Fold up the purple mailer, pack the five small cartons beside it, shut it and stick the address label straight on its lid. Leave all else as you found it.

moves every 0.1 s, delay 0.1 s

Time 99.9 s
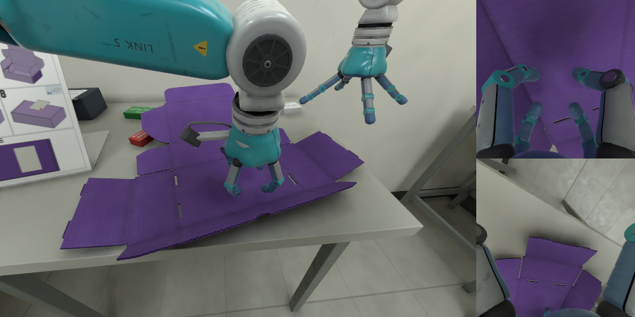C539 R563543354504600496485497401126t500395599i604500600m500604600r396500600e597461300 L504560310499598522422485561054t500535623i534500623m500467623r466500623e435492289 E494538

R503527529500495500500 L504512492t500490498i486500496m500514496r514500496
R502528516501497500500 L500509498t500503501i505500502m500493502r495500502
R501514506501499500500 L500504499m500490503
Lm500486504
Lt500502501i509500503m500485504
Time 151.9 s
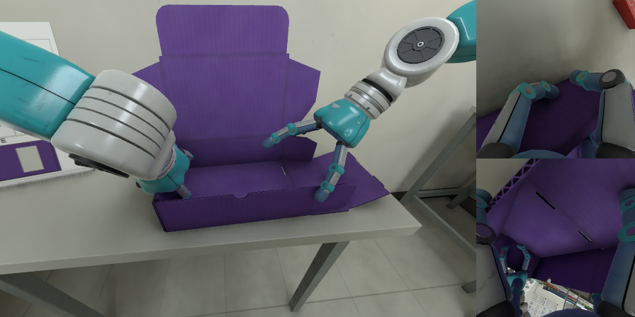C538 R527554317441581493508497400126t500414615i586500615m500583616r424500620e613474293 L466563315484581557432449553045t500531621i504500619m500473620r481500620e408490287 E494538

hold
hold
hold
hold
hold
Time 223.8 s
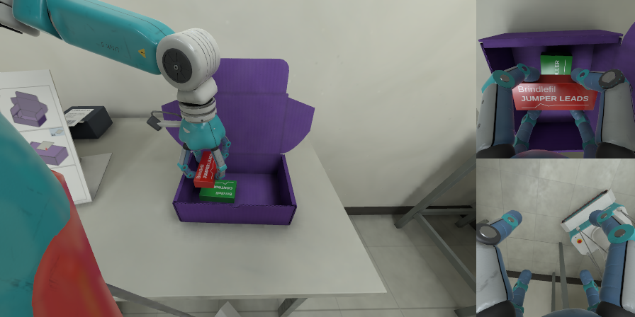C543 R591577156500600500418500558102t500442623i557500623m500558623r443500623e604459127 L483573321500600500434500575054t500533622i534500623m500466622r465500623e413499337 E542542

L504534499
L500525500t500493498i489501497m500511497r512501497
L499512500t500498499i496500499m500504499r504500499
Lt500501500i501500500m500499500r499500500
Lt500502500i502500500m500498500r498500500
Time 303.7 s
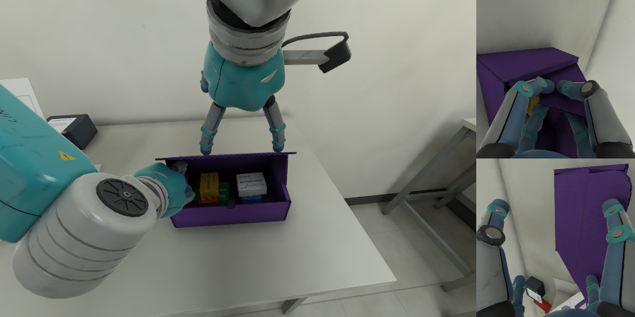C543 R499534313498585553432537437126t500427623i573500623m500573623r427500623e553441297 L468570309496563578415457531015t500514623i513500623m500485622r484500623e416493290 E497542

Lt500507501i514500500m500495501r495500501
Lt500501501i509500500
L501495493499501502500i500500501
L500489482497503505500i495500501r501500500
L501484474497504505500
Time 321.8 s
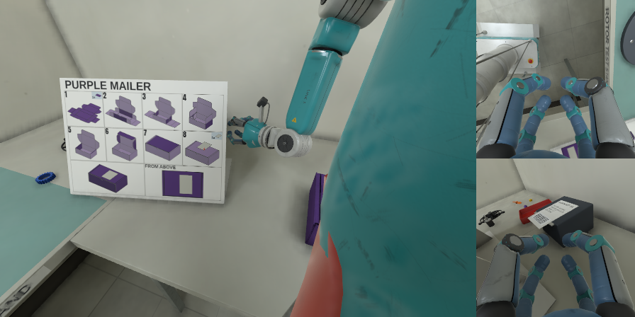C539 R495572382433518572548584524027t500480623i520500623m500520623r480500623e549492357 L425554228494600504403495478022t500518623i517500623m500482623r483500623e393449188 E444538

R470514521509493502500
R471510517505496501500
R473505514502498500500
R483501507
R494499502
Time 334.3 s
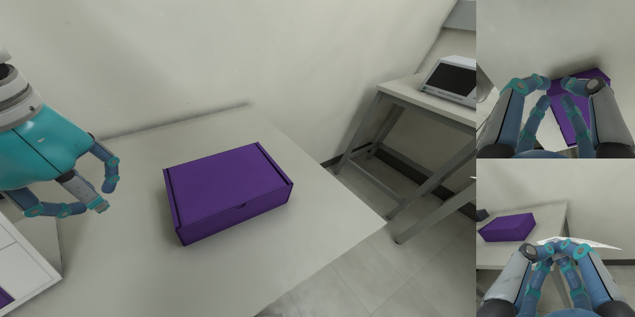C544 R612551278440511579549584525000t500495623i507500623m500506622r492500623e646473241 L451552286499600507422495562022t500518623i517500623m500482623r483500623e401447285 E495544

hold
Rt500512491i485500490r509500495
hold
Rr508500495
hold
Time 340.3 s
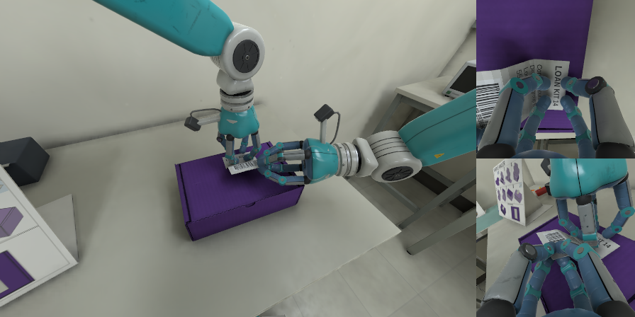C545 R511564313402517510520589541000t500495623i506500623m500507623r492500623e600496290 L499573328503600501410502543022t500518623i517500623m500483623r482500623e445482293 E497544

R502498501500497500500t501514491m503486492r509495495 L499502499500497500500
R502498501500495500500t501514491m503486492r509495495 L499502499500495500500
R503498502500495500500t501514491m503486492r509495495 L499502498500495500500
R502498501500496500500t501514491m503486492r509495495 L499502498500496500500
R501498500t501514491m503486492r509495495
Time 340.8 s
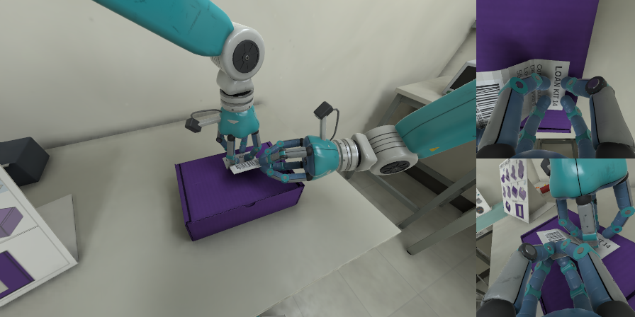C545 R512564314402518504517589542000t500494623i506500623m500507623r492500623e598494291 L499574328503600501407502537022t500518623i518500623m500482623r482500623e445482293 E497544

Rt501514491m503486492r509495495
Rt501514491m503486492r509495495 Lt500503502i503500502
Rt501514491m503486492r509495495
Rt501514491m503486492r509495495
Rt501514491m503486492r509496495 L500504498
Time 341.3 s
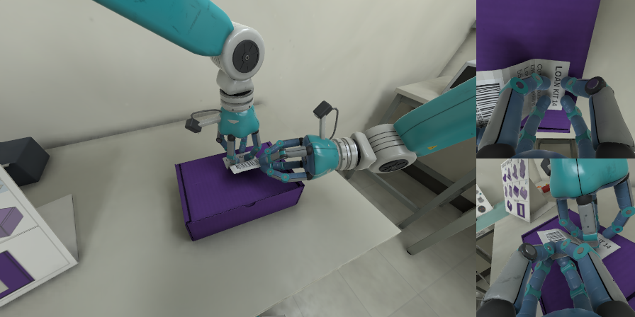C545 R512564314402518503517589542000t500494623i506500623m500507623r492500623e597494292 L499573328503600501407502536022t500518623i518500623m500482623r482500623e445482293 E497544

Rt501508496i490500495m502492496r505497498
R501497500t500501500i499500500m500499500r501500500
R503496497t500499500i501500500m500501500r499500500
R506496491t500498499i502500499m500503499r497500499 L499504498
R509497485501500500500t500497499i503500499m500503499r496500499 Lt500504501
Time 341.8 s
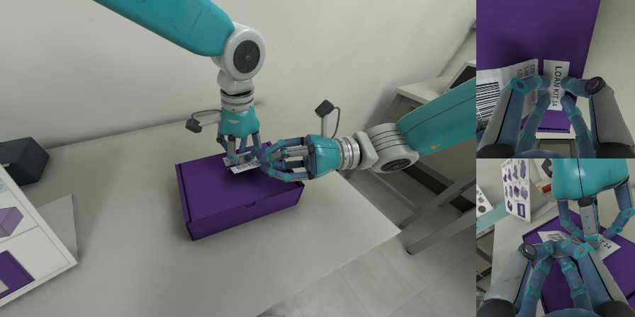C545 R513564313402518503517589542005t500492624i508500624m500510624r491500623e598493292 L499574328503600502407502536022t500517623i518500623m500482624r482500623e446482293 E497544

R511498479502502499500t500493500i507500500m500503498r493500500 Li503500501
R513498473504505497500t500491500i508500500m500501496r493500501 Lm500501500
R513499466506508494500m500496495 Lm500501500
R509503466507510492500m500495495r497500500
R502511472508510491500i502500500m500493496
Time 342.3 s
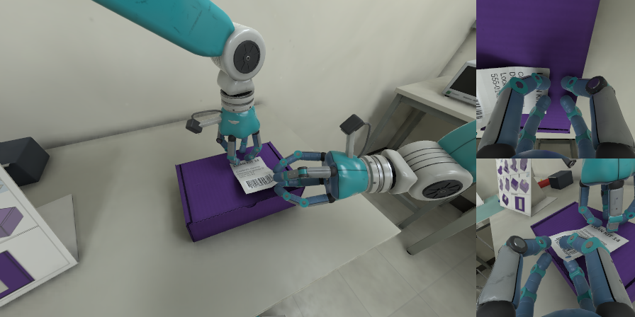C545 R518564301404523513527584546026t500483623i516500623m500522624r484500623e610493285 L499574328503600501407502536022t500518623i518500623m500482623r482500623e445482293 E497544

R496517481508510490500m500496498e519533465 Lt500503502i502500501
R492522488508510491500
R490524492508510492500m500499500e503544462
R490526494508509492500e493537474 Li501500501
R489526496507508492500m500501501e486526489
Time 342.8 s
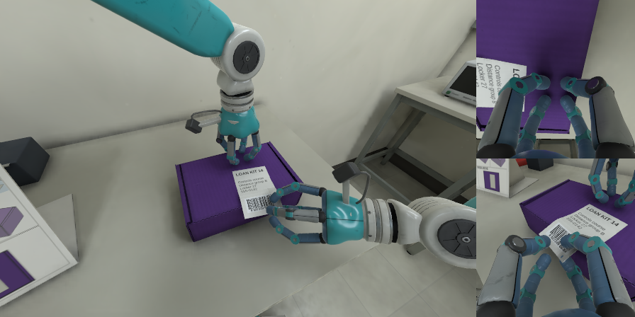C545 R516575294413535535548572550020t500482623i517500623m500516620r483500623e619511266 L499574328502600502407502536022t500517623i518500623m500482624r482500623e445482293 E497544

R490525499504506494500m500503503e484519497
R494517505502503497500e488512499
R498510505
Ri504500502 Lt500504502
Ri505500502
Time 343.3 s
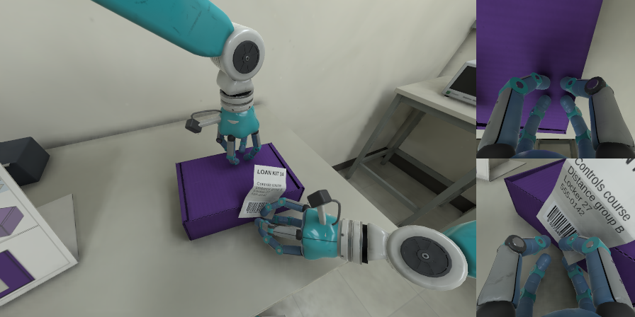C545 R512585294418539542557565550025t500482623i514500622m500521624r483500623e613521263 L499574328503600502407502536022t500517623i518500623m500482624r482500623e445483293 E497544

Ri506500502m500497499 Lt500504502i501500500
Ri507500502m500496499 Li501500500
Li501500500
Ri508500503m500495499 Li500500499
Ri508500503 L500498498t500507502i502500500m500498500r498500500
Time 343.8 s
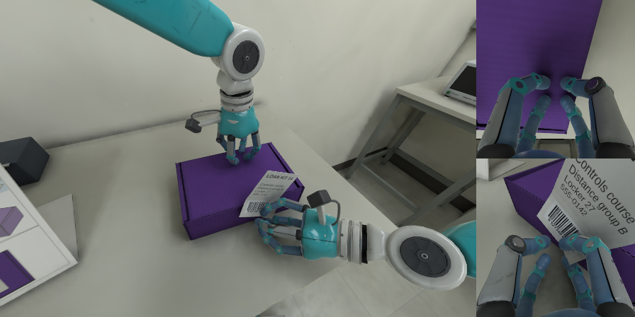C545 R512585293418539542557565550025t500482623i515500622m500520624r483500623e613521262 L499574328502600502407502536022t500517623i518500623m500482624r482500623e445482293 E497544

Ri509500503m500495498 L500484498499500500500
L502470496499500500500t500508500i503500500m500496499r496500500
L507464489497502499500t500501499m500497500r497500500e496474505
Ri501500500m500500499 L512464481495504499500t500499498i503500500m500496500r496500500
Ri498500499m500502500 L516468476493505499500t500498499
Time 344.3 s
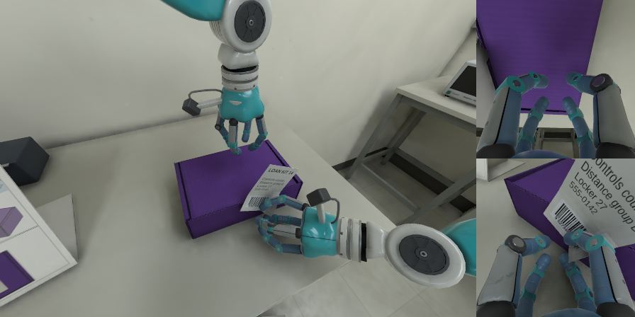C545 R512585294418539542557565550020t500482623i523500625m500516622r483500623e613520263 L501562324503600498407503538033t500525624i521500623m500479623r479500623e443475295 E497544

Ri496500499m500503501 L518472472492505499500t500500499i503500500m500497500r497500500
Ri496500499m500502501 L519476468493505499500t500501500
Ri497500499m500500501 L519483466494504499500
L519492465495502499500e509494498
L515498469496501499500
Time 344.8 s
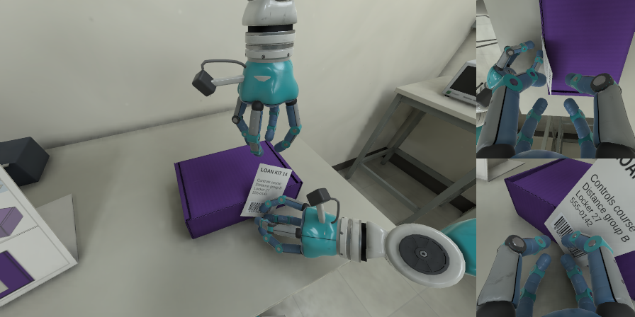C545 R512585294418539542557565550022t500482623i519500623m500518623r483500623e613520263 L510550308504599486411510544035t500524623i524500623m500476623r475500623e445467295 E497544

R500499499i499500500 L508500483498500499500
hold
hold
hold
L500507506495498498500
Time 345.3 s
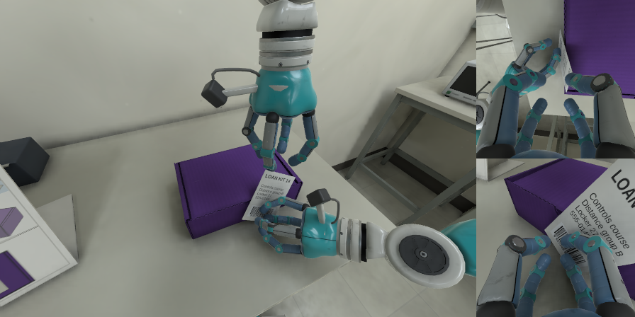C545 R512585294418539542557565550022t500482623i518500623m500517623r483500623e613520262 L513550302505599484411512544036t500524623i524500623m500475623r475500623e447467294 E497544

L500515512490495495500t500499500i499500500m500502500r501500500
L500518514488494494500m500501500
L500518514489494494500
L501517508492496496500
L501516503495497497500t500499500m500501500r501500500
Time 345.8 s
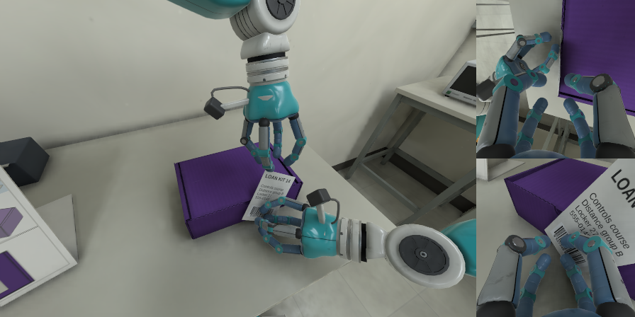C545 R512585294418539542557565550022t500482623i518500623m500517623r483500623e613520262 L514559308515593468409526533034t500524623i524500623m500476623r476500623e447479293 E497544

L502515499
L503514496i499500500
L503513494500500500500
L503512494
L502507496
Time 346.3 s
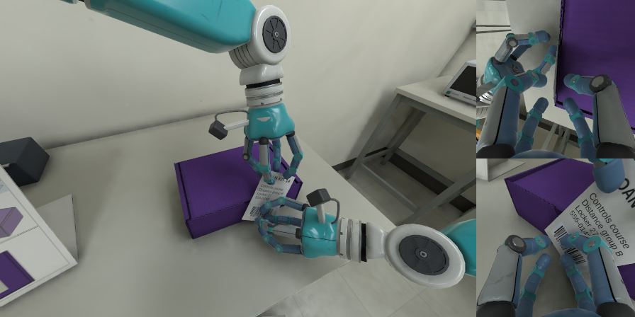C545 R512585294418539542557565550022t500482623i518500623m500517623r483500623e613520262 L515567307518592465409529530032t500523623i523500623m500477623r477500623e449488291 E497544

L500502498
hold
Lt500496500i496500500m500504500r504500500
Lt500495500m500505500r505500500
Lt500495500i495500500m500505500r505500500
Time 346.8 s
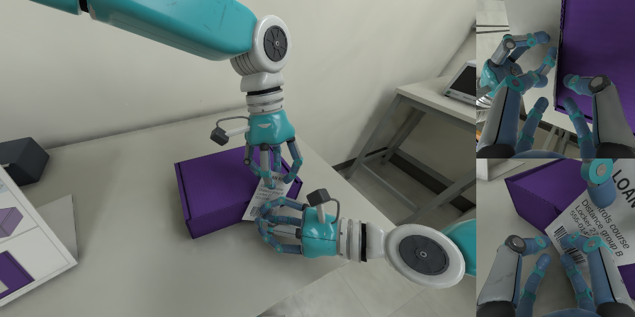C545 R512585294418539542557565550022t500482623i518500623m500517623r483500623e613520262 L516568306518592465409529530028t500521623i521500623m500479623r478500623e450489290 E497544

Lt500495500i495500500m500505500r505500500
Lt500495500i495500500m500505500r505500500
Lt500495500i495500500m500505500r505500500
Lt500495500i495500500m500506500r505500500
Lt500495500i495500500m500506500r505500500
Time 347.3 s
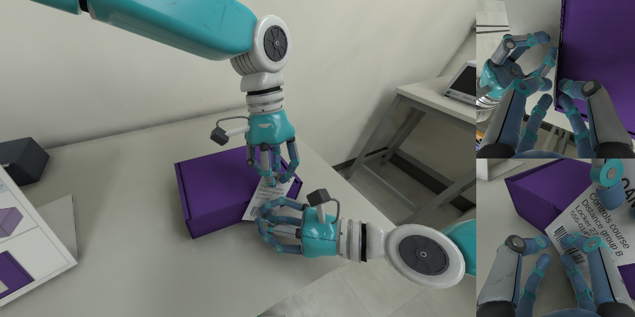C545 R512585294418539542557565550022t500482623i518500623m500517623r483500623e613520262 L516568306518592465409529530014t500513623i514500623m500486623r485500623e450489290 E497544

Lt500495500i495500500m500506500r505500500
Lt500495500i495500500m500506500r506500500
Lt500495500i494500500m500506500r506500500
Lt500498499i498500499m500506499r506500499
Lt500497498i496500497m500505497r505500497
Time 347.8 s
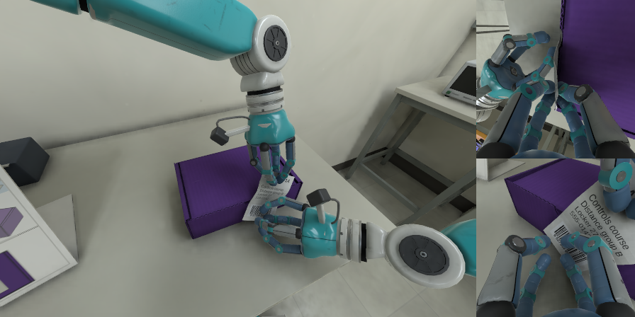C545 R512585294418539542557565550022t500482623i518500623m500517623r483500623e613520262 L515568306518592465409529530002t500507624i509500624m500492625r491500625e450489290 E497544

Lt500493496i489500494m500511493r511500494
Lt500489493i484500490m500517488r517500489
Lt500488492i482500489m500519488r518500488
Lt500488493m500518489
Li484500490m500517489
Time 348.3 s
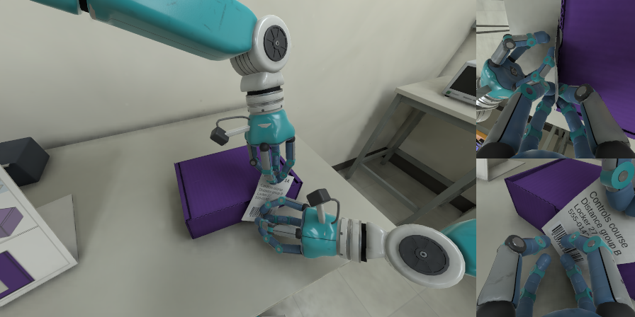C545 R512585294418539542557565550022t500482623i518500623m500517623r483500623e613520262 L515568306518592465409529530000t500506623i507500623m500494623r492500623e450489290 E497544

hold
hold
R505496491t500501499i497500499m500497499r502500499 L496484502500500499500t500491494i486500492m500515491r514500491e492487506
R509492484t500505498i492500497m500492497r507500497 L492471505500499497500t500492496i489500494m500512493r512500493
R508487486497503496500t500501500i499500500m500499500r501500500e508487507 L489470507502498492500t500492495i488500493m500513492r513500492
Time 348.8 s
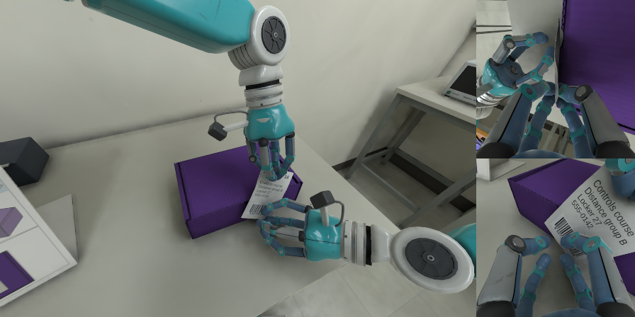C545 R514584292418539542557565550020t500483622i516500623m500516623r484500623e614520262 L514564307519592465410530530000t500506623i507500623m500494623r493500623e448487291 E497544

R503484492494506492500t500503499i496500498m500496498r504500498 L487475505502497487500t500492496i488500494m500512493r512500493
R501483496493507489500t500502501i498500501m500498501r501500501 L485479505502495485500
R501484497492507489500r502500501 L485482504501495484500
R501484498492507489500t500502502r501500502 L485486505500495484500
R500484500492507489500t500504501i497500501m500497501r503500501 L484490508499494484500
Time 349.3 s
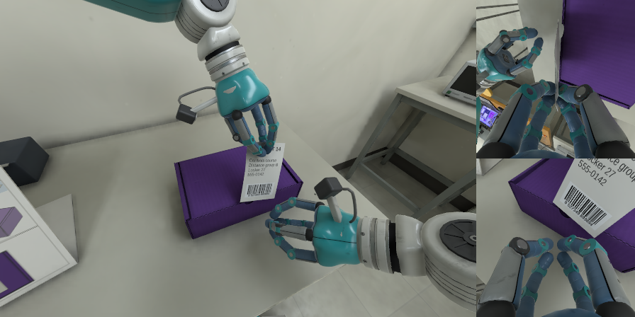C545 R516576288430555545571561536011t500487623i512500623m500512623r487500622e614510272 L508553310543585470417551525000t500506623i507500623m500494623r493500623e427481295 E497544

R498484503491507489500t500501500i498500500m500499500r501500500 L481497512497494484500e467518491
R496485505491507489500t500505497i492500496m500492496r508500496 L480503516495494485500
R494485509492507489500t500502499i498500499m500498499r503500499 L481511518495495488500
R493486511492507489500t500506498i494500497m500493497r507500497 L484517517496496492500
R492486515492507489500t500508496i489500494m500489494r511500494 L489519515499497496500
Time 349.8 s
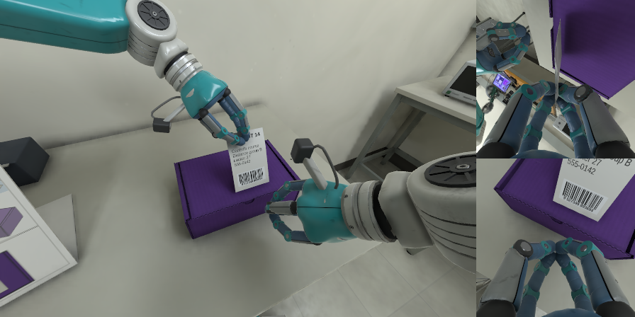C545 R514569292449574543586549517004t500491622i508500622m500508622r491500622e604498286 L499554318566569470431571513000t500506623i507500623m500494623r493500623e411492290 E497544

R491488517493507490500t500508496 L493519512501499499500
R491491518494506491500t500498501i502500502m500502502r498500502 L496519509503500501500
R491494519494505493500t500501500i499500500m500498500r501500500 L497518507504500501500
R491497520497503496500t500498501i502500501m500502501r498500501 L498517506505500502500
R492500519499501498500 L498516505505500502500
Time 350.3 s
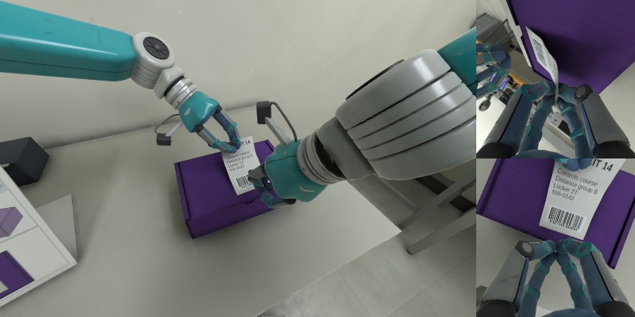C545 R510565302466586538593536502003t500492623i508500623m500508623r492500623e591486296 L496565324567569474432572514000t500506623i507500623m500494623r493500623e415500288 E497544

R495501511 L499510502
L500503500502500501500
R500499499
hold
Li488500493m500511494r513500492
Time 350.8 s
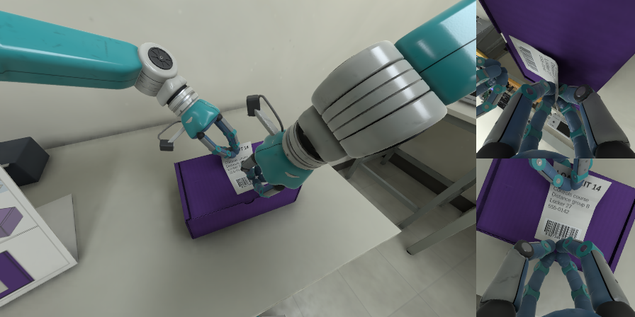C545 R508565306467586538594535502005t500491623i509500623m500509623r491500623e587484298 L495569326566571477430570517000t500506623i507500623m500494623r493500623e417502287 E497544

hold
R499502501
R495508504 L501498500500502500500
R494513506 L502498501500503500500
R495513506 L502498501500504500500
R498509504 L502499500500503500500
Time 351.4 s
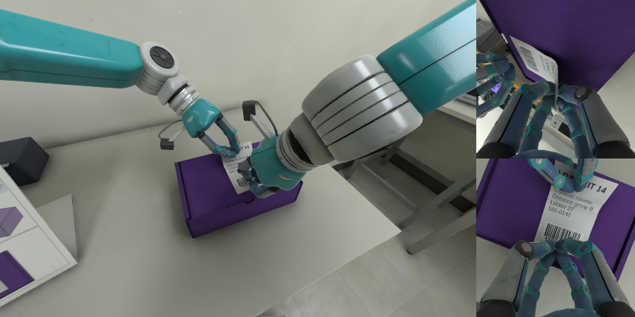C545 R506569308467587538594535502005t500491623i509500623m500509623r491500623e585486298 L496569326565571475431570519000t500506623i507500623m500494624r493500623e419502288 E497544

R499503502
hold
L500498499
hold
R500499500
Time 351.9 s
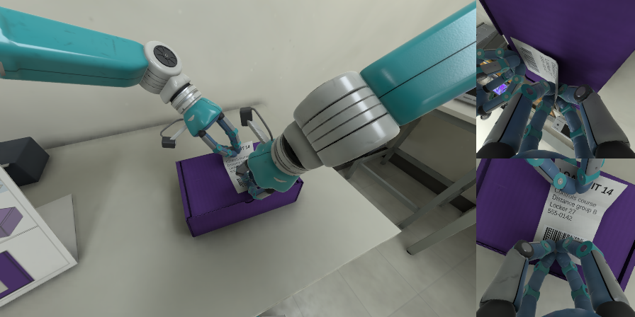C545 R506572309467587538594535502005t500491623i509500623m500509623r491500623e584488298 L496569326565571473431570520000t500506623i507500623m500494624r493500623e420502288 E497544

R500502501
R500503501500501500500
R500503500
R500502500
L501499500
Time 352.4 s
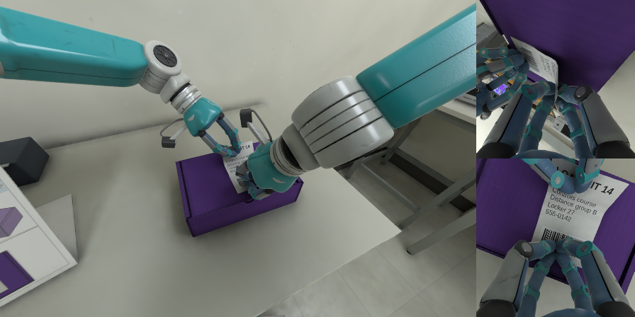C545 R506573310467587538594535501005t500491623i509500623m500509623r491500623e584489297 L496569326565571473431570520000t500506623i507500623m500494624r493500623e420502288 E497544

Rr500500501 L502499500
R500500499 L503499500
Rm500501501 L503499500
Lt500491495m501510494r512500493
Rr499500501 Lt500490494i487500492m501512493r514500492
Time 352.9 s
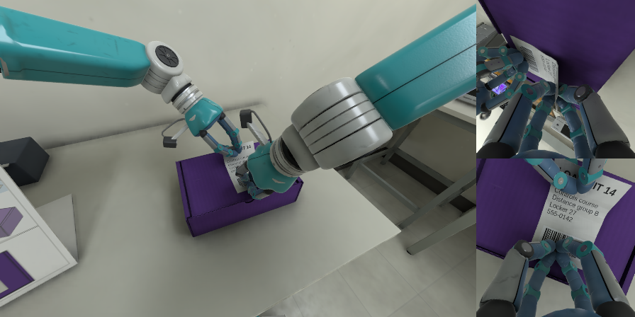C545 R506573310467586538594535501005t500490623i509500623m500509622r492500623e584489297 L497569327565572473431570520000t500506623i507500623m500494624r493500623e421502288 E497544

Rm500501501 Lt500489493i485500491m501513492r515500491
Lt500488492i484500489m501515491r517500489
R500501500r498500501 Li484500490r517500490
Rm500501501 Lt500488493
R499502500
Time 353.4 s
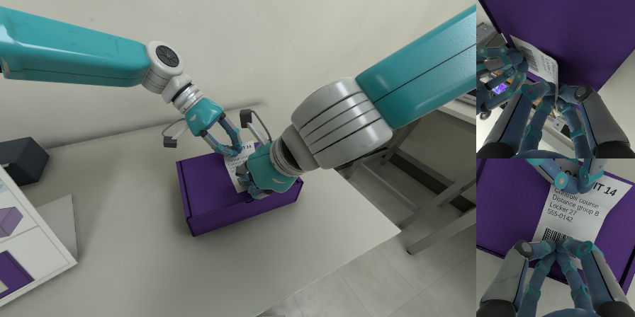C545 R506573310467586538594535501005t500490623i509500623m500508623r492500623e584489298 L497569327565572473431570520000t500506623i507500623m500494623r493500623e422502288 E497544

Rm500502502
R499503502r497500502
R499503506
R499502509
R499501510m500504502
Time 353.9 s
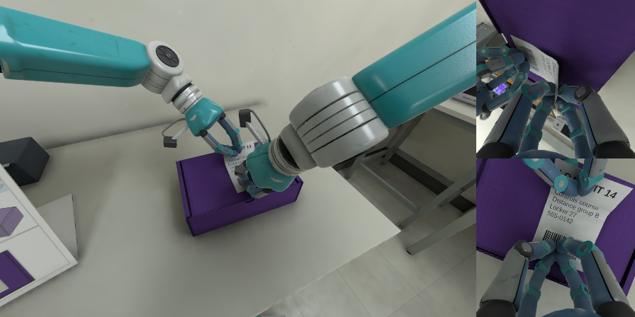C545 R505573311467586538594535501003t500490623i510500623m500507623r492500623e583489298 L497569327565572474431570520000t500506623i507500623m500494623r493500623e422502288 E497544

R500501509r496500502
Rm500504502 Lt500490494i486500492m501512494r514500492
Rm500504502 Lt500491495i489500494m501509495r512500493
Rm500505502
hold
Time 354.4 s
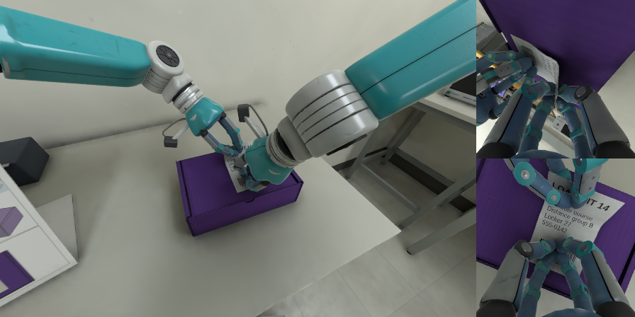C545 R505573314467586538594535501004t500490623i510500623m500508623r492500623e583487298 L497569327565571474431570520000t500506623i507500623m500493624r493500623e422502288 E497544

R501502503r496500502
R501503508
R502502512m500505502
R503502513
R504501513m500506502
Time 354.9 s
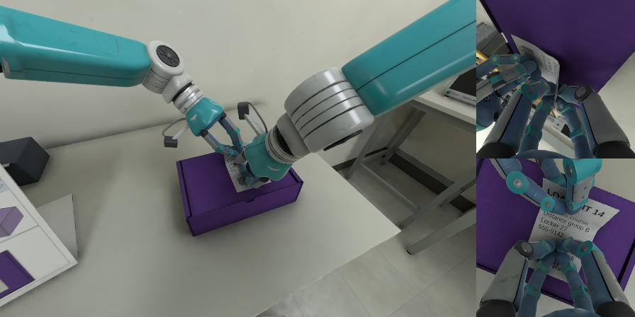C545 R505573316467586538593535501004t500490623i510500623m500508623r491500623e582487299 L497569327565571474431570521000t500506623i507500623m500493624r493500623e422502288 E497544

R504501513
R504502512r496500502
Lt500490494i488500492m501511494
L500498500i488500493m501510495
Li487500492m501512494r514500492
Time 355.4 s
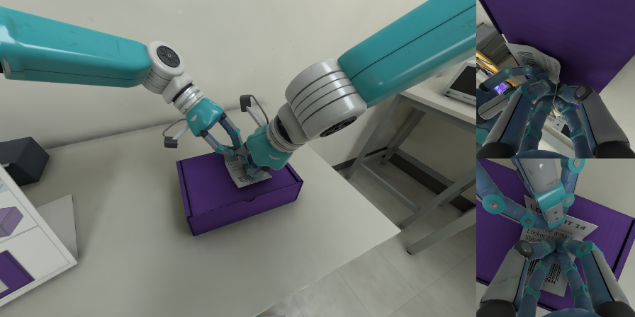C545 R506572321466586538593536501005t500490623i510500623m500509623r491500623e582484299 L497569327565572473431570520000t500506623i507500623m500493624r493500623e422502288 E497544

Lt500489493i485500491m501514492r515500490
R502503502 L499498501t500483488i478500484m501522485r523500483
L499498503t500477482i469500474m500531475r531500473
R501504502 L499498503t500486491i481500487m500518488r519500487
Rr495500502 L498498502t500499500i499500500m500501500r502500500
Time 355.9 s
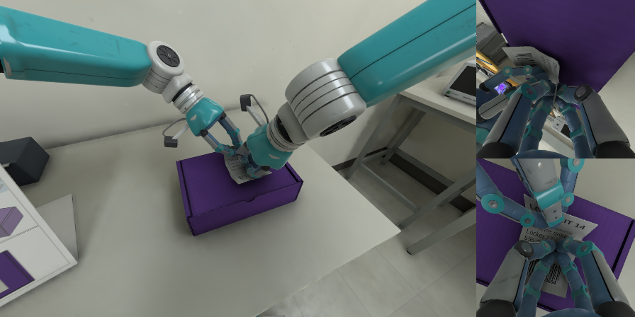C545 R506572322466586538593536501005t500490623i510500623m500509623r491500623e582484299 L497569327565571474431570520000t500505623i507500622m500494623r493500623e422502288 E497544

Rm500505503 Lt500502500i502500500m500498500r498500500
Lt500503500i503500500m500497500r497500500
R501504500 Lt500505500i504500500m500496500r496500500
R501505500m500506503 Lt500509501i507500500m500491500r492500500
Lt500514501i510500500m500490500r487500500
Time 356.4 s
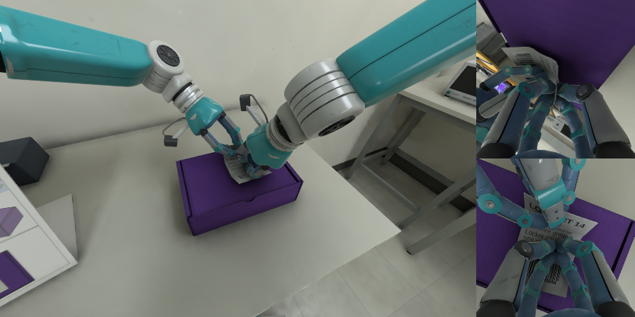C545 R506572322467586538593536501004t500490623i510500623m500508623r492500623e582484299 L497569327565571473431570520003t500507622i510500623m500491624r492500623e423502288 E497544

Rr494500503 Lt500516501i507500500m500492499r485500500
L499498501t500517502r484500501
Rm500507504 Lt500511502r486500502
R501505499 Lt500499501m500499500r492500501
R500506499r493500504 Lt500495500r495500501
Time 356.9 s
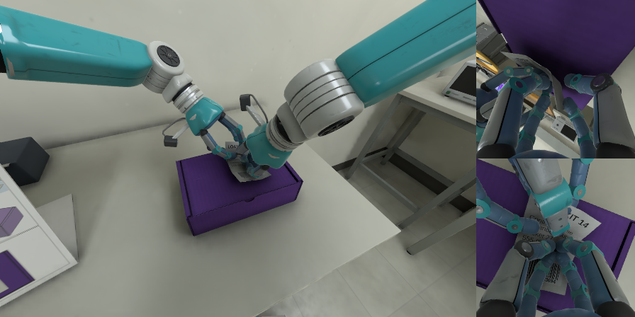C545 R506573322467586538593536501004t500490623i510500623m500508623r492500622e582485299 L497569327565571473431570520029t500524623i518500623m500481623r478500622e423502288 E497544

Rm500508504 Lt500495500r497500501
Rr494500504 Lr500500501
Rm500509504r493500504 Lr501500500
Lr503500500
hold
